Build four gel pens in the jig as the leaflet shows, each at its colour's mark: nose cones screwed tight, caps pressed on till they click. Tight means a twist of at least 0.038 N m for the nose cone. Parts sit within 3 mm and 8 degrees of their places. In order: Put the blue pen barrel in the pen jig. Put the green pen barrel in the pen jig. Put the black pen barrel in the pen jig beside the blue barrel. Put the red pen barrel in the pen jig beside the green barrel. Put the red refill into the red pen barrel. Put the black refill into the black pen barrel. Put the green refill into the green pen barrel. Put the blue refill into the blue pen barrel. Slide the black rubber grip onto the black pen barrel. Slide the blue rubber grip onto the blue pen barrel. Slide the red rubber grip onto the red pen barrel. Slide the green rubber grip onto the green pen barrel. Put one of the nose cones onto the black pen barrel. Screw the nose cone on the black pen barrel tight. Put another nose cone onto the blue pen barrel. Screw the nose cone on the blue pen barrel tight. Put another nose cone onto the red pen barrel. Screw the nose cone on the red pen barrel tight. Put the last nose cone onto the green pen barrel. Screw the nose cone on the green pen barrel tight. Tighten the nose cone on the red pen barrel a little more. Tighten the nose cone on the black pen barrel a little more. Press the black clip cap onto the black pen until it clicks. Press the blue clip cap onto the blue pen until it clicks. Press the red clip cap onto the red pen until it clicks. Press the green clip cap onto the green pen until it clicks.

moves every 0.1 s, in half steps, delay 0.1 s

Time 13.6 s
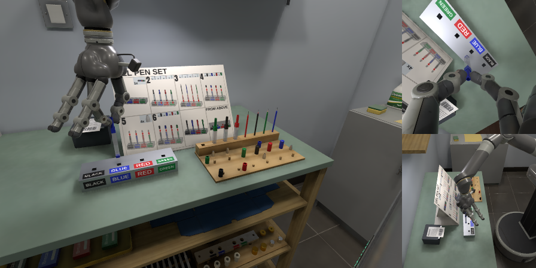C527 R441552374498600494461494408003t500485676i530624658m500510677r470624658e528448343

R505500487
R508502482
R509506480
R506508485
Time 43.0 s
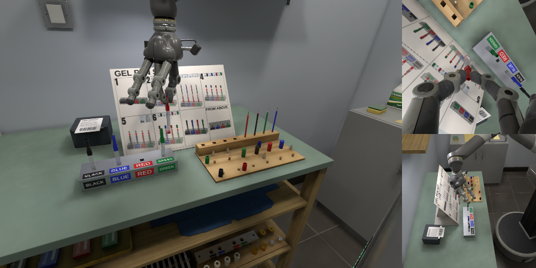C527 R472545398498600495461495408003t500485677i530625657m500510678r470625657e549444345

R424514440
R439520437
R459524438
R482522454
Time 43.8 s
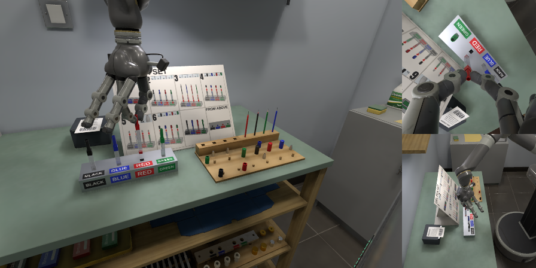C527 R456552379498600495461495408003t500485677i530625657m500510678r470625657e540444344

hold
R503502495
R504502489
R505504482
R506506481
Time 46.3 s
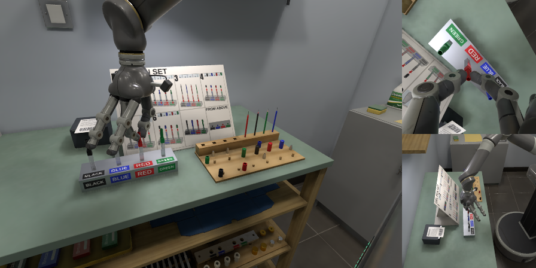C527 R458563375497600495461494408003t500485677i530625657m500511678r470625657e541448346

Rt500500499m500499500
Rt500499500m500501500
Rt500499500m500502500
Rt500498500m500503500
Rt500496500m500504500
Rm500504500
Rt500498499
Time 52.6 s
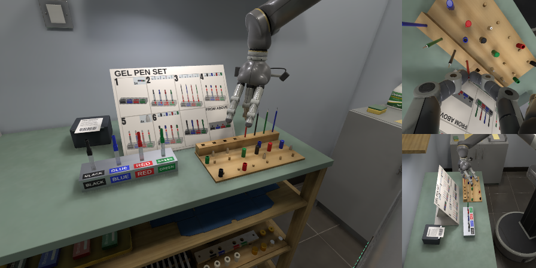C527 R542563414498600495455494411000t500487677i530625657m500510677r470625657e588450340

R496452498
R488452493
R471456486
R446458477e483474493
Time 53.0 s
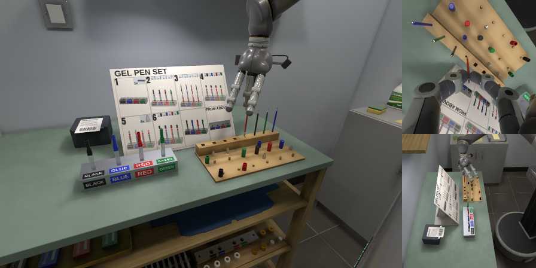C527 R541553413497600495455495411000t500487677i530625657m500510677r470625657e587444338

R426458468e478474495
R416460465
R411462462
R410466460
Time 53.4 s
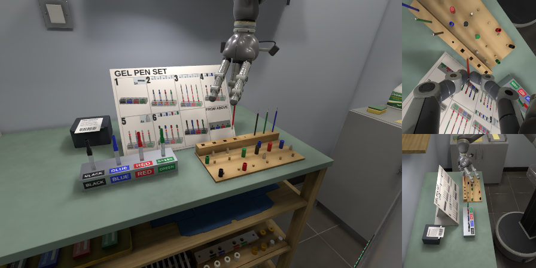C527 R526544407498600495455495411000t500487677i530625657m500510677r470625657e582437336

R412468461
R411468462e462486499
R409470461e461490501
R409472461e456488501
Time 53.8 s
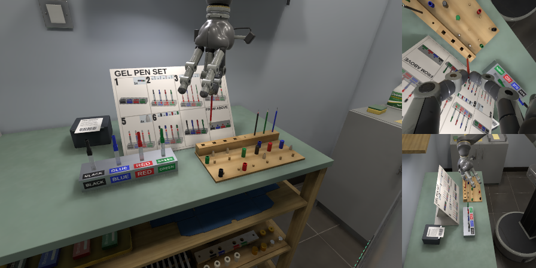C527 R507536398498600495455495411000t500487677i530625657m500510677r470625657e573432335

R408474460e453488502
R408476460e451492502
R408478460e449496501
R408482460
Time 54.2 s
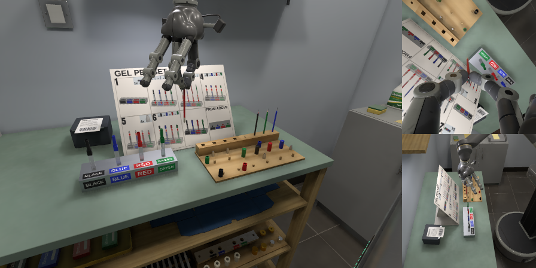C527 R486530389498600495455495411000t500487677i530625657m500510677r470625657e562430336

R408484460
R416494463
R426504468
R450512479
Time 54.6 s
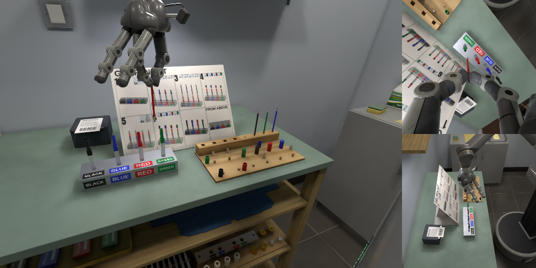C527 R466527380498600495455495411000t500487677i530625657m500510677r470625657e549430336

R475516488
R493512496
hold
hold
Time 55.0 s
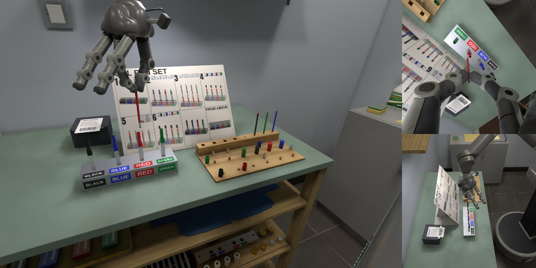C527 R459530377498600495455495411000t500487677i530625657m500510677r470625657e544432337

hold
R498500495
R496502491
R494504490e503504504
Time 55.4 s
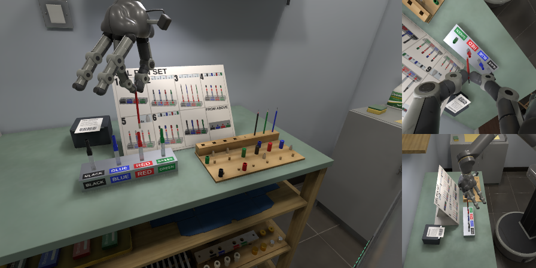C527 R459530376498600495455494411000t500487677i530625657m500510677r470625657e544432337

R496508491
R498510495
R499508497
R500508500
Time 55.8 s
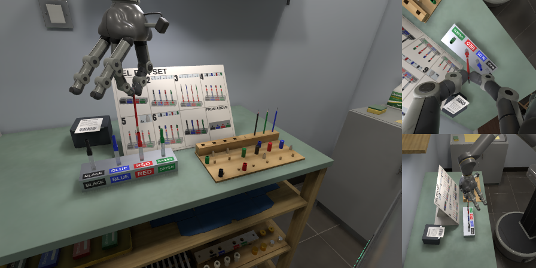C527 R458532375498600495455494411000t500487677i530625657m500510677r470625657e544432337

R500506500
hold
R500500500
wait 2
R500508500
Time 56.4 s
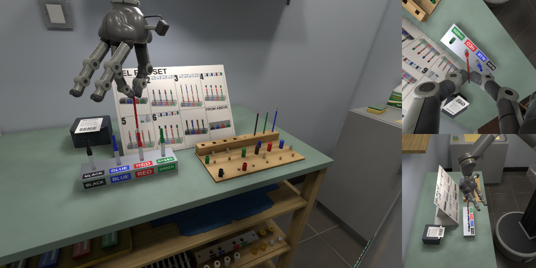C527 R458533375498600495455494411000t500487677i530625657m500510677r470625657e544433338

R500516500
R499524497
R499530497
R499538497
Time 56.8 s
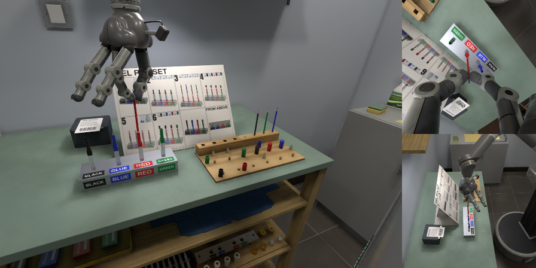C527 R458536375498600495455494411000t500487677i530625657m500510677r470625657e544434338

R500544500
R500554500
R500560500
R500556500e499532518
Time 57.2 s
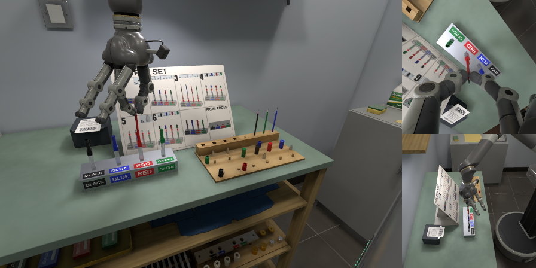C527 R458546375498600495455494411000t500487677i530625657m500510677r470625657e542439341

R501550498
R502536501
R500520500
R498510499
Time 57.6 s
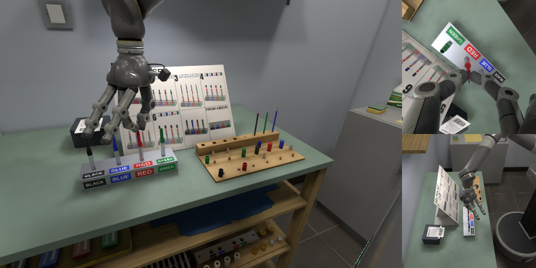C527 R458557375498600495455494411000t500487677i530625657m500510677r470625657e541445344

hold
hold
hold
Rt500500499m500498499
Rt500501500m500499500
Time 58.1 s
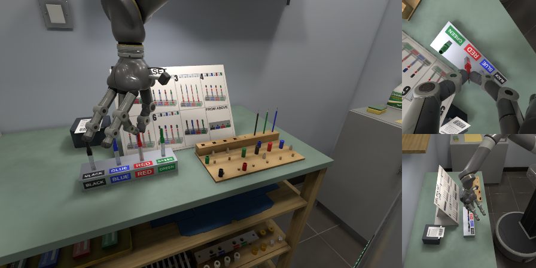C527 R458559375498600495455494411000t500487677i530625657m500510677r470625657e541445344

Rt500499500m500501500
R500496500t500498500m500502500
R500486500t500497500m500503500
R502474501t500494499m500506500
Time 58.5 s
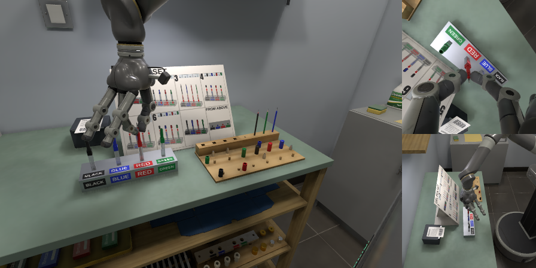C527 R458558375498600495455494411005t500484677i530625657m500512677r470625657e541445344

R508466502t500496499m500505500
R518462508m500503500
R544466520
R569476532e554484493
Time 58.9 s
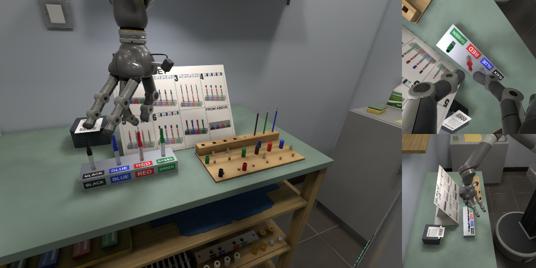C527 R461550376497600495455495411014t500480676i530625657m500517677r470625657e543441342

R586482538500502500500m500500501e565488495
R593486542
R593490542498502499500
R593492542498502499500
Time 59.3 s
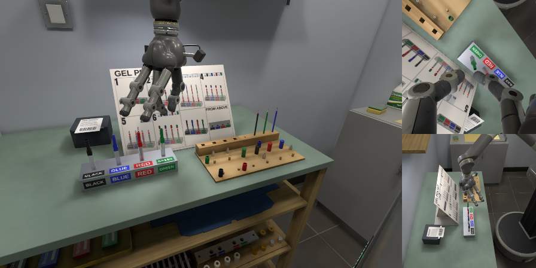C527 R480546385497600495454495411015t500480676i530625657m500518678r470625657e557437341

R597494544500504500500
R597496544e558500491
R595496543500502500500e552504492
R595498543e546504491
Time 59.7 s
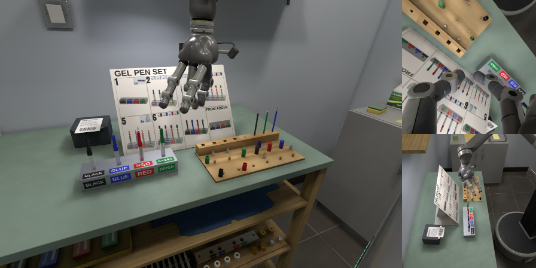C527 R501545395497600495453494412014t500480676i530625657m500518678r470625657e569436338

R596500542499504497500e543504492
R595502543
R595504543500502500500
R595506543500502500500
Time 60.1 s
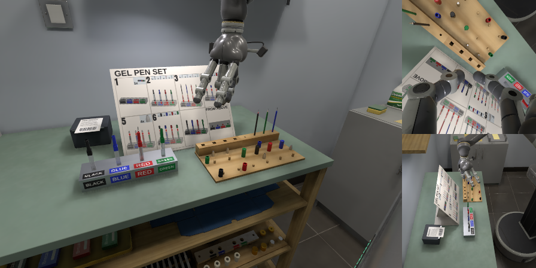C527 R522545404497600495451494413014t500480676i530625657m500518678r470625657e579437337

R595508543
R591512541501502498500e532524500
R586520538
R575524534
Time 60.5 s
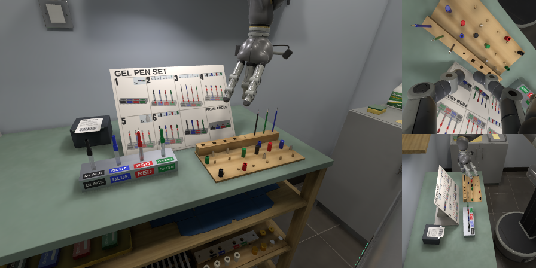C527 R543548414497600495450494414014t500480676i530625657m500518678r470625657e587441336

R549524523
R524522511
R507514504
hold
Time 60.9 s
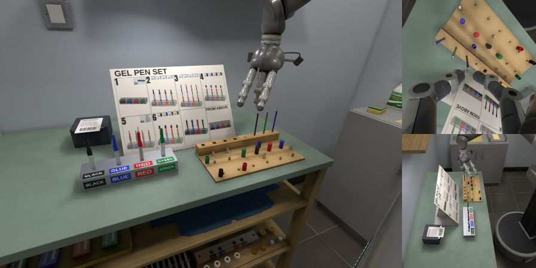C527 R552553418497600495450494414014t500480676i530625657m500517678r470625657e590446338

hold
hold
hold
R499508497
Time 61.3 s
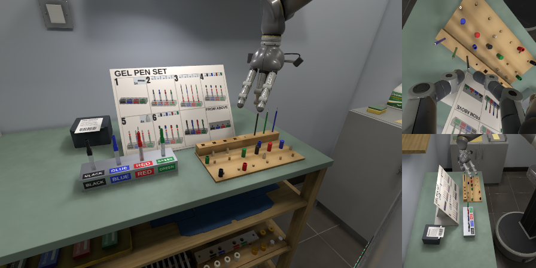C527 R552553418497600495450494414014t500480676i530625657m500517678r470625657e590446338

R500518496
R499526497
R500530500
R500530500
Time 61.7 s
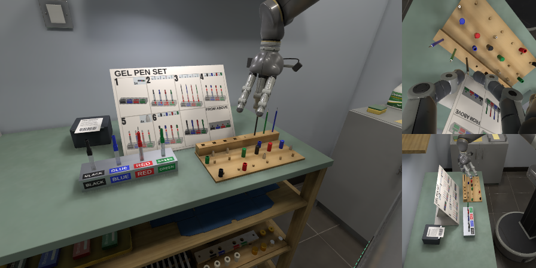C527 R552557418497600495450494414014t500480676i530625657m500517678r470625657e590448338

R499526497
R498520499
R500514500
R500508500
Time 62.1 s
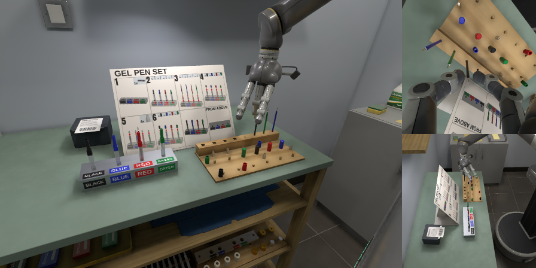C527 R552563418497600495450494414014t500480676i530625657m500517678r470625657e590451340

hold
hold
hold
Rt500507500m500489497
hold
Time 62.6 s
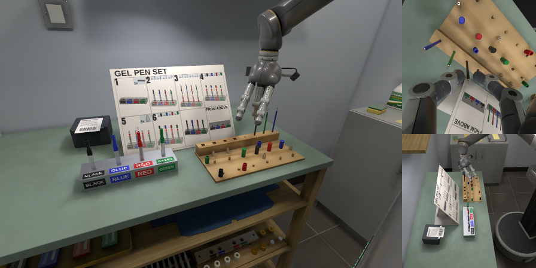C527 R552563418497600495450494414014t500480676i530625657m500517678r470625657e590451340

hold
Rt500504500m500494498
Rt500506499m500491497
Rt500508498m500488495
